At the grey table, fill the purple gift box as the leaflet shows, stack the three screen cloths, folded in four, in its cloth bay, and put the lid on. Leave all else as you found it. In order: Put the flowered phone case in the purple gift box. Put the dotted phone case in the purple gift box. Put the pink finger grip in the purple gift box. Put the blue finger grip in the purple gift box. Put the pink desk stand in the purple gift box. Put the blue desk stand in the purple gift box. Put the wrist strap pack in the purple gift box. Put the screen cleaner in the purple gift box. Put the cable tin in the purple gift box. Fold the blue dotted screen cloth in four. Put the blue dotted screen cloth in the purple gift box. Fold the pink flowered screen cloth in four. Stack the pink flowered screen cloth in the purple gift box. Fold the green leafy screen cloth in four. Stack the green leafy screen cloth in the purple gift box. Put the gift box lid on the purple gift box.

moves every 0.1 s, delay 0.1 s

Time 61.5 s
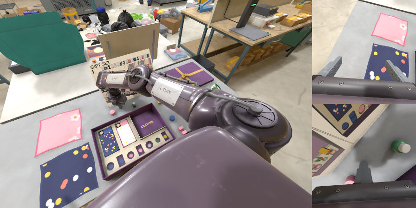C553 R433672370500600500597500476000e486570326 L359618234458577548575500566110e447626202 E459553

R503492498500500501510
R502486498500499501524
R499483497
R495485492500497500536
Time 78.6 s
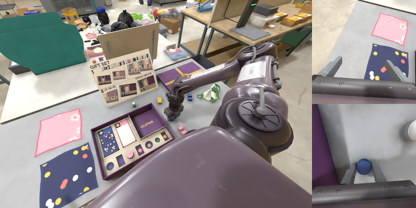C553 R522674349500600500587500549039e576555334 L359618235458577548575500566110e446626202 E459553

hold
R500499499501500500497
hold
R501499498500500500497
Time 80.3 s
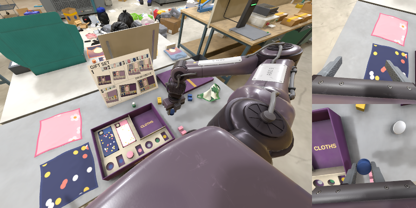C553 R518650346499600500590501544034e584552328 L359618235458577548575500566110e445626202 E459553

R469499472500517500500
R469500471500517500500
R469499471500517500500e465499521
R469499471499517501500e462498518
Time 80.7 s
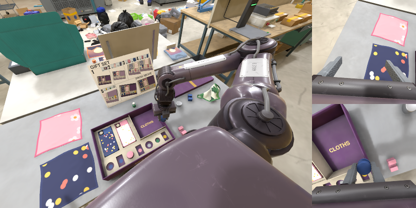C553 R503649333500600501599500517034e573552336 L359618235458577548575500566110e446626202 E459553

R469499472499517501500
R470499472500517500500
R469499472500517500500
R469500472500517500500
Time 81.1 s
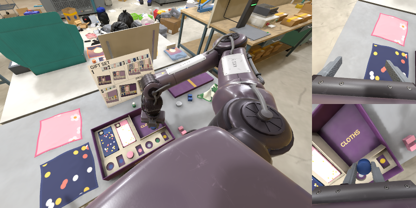C553 R489649321500600500600500491034e556553344 L359618235458577548575500566110e446626202 E459553

R469500472500517500500e451502507
R469499471500517500500e449495505
R470499472500517500500e450496500
R470499472500517500500e451498496
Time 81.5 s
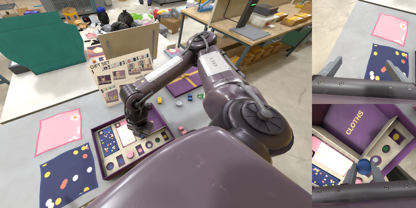C553 R477649310500600500595500469034e534553347 L359618235458577548575500566110e446626202 E459553

R470499472500517500500e451495493
R469499473500517501500e454497489
R470499472500517501500e458501487
R470499472499517500500e458498484
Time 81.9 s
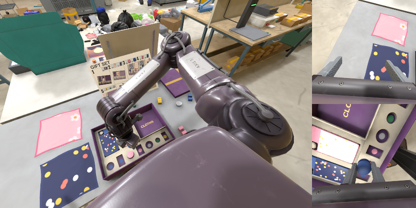C553 R462649297500600500582500443034e513552344 L359618235458577548575500566110e446626202 E459553

R470499473499517500500e459497481
R470500473500517500500e463503480
R470500473500517501500e464501478
R472502474500517501500e467498477
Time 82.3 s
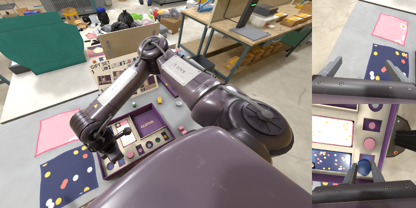C553 R450649286500600500567500425034e495552336 L359618235458577548575500566110e446626202 E459553

R475505477500515500500e473503478
R484515485500509500500e481511483
R494523493500504501500
R499523498500501501500
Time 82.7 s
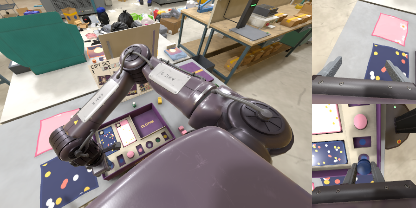C553 R439654277501600500549500413034e483553327 L359618235458577548575500566110e447626203 E459553

R501518501
R502510500
hold
hold
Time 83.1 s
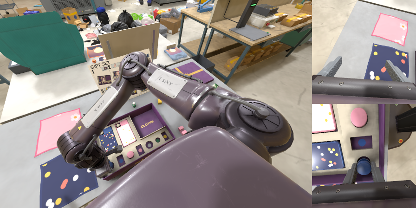C553 R438660276500600500549500413034e482558325 L359618235458577548575500566110e446626202 E459553

R501499500
hold
R502503501
R502507501
R502505501
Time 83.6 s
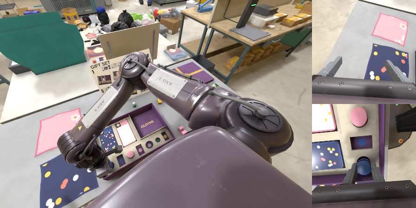C553 R438661276500600500549500413034e482559325 L359618235458577548575500566110e446626202 E459553

R501501500
hold
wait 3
R502500500
R503500501
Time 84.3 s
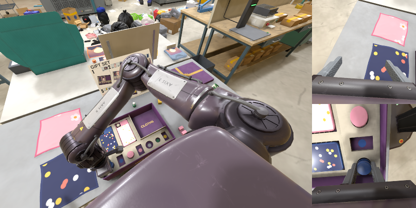C553 R438662277500600500549500413034e482559325 L359618235458577548575500566110e446626202 E459553

hold
hold
hold
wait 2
R501501500
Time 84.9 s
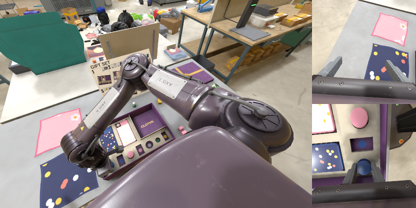C553 R439663277500600500549500413034e482559325 L359618235458577548575500566110e446626202 E459553

R501502500
R502502500
R502502500
R502503500
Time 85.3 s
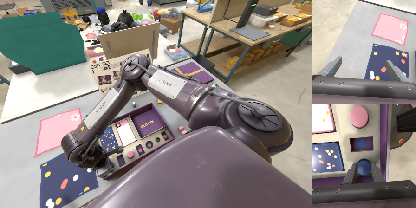C553 R438663277500600500549500413034e482560325 L359618235458577548575500566110e446626202 E459553

R502504500
R502503500
R502499500
hold
hold
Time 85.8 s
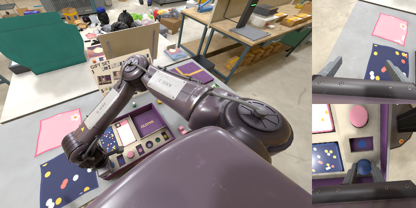C553 R439664277500600500549500413034e482560325 L359618235458577548575500566110e447626202 E459553

hold
hold
hold
R502499501500500500506
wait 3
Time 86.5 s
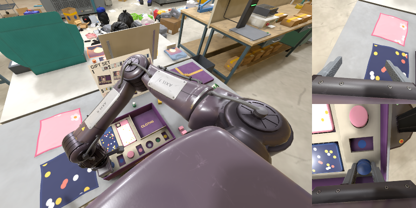C553 R439664277500600500549500413034e483560326 L359618235458577548575500566110e447626202 E459553

R501500500
hold
hold
hold
hold
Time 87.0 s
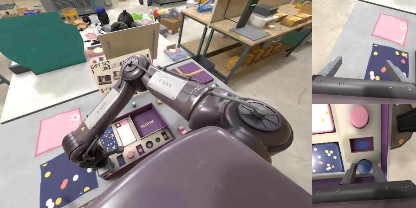C553 R439664277500600500549500413040e482560325 L359618235458577548575500566110e446626202 E459553

hold
R501489500
R502478500500500500503
R504471501
R507471504500498500500
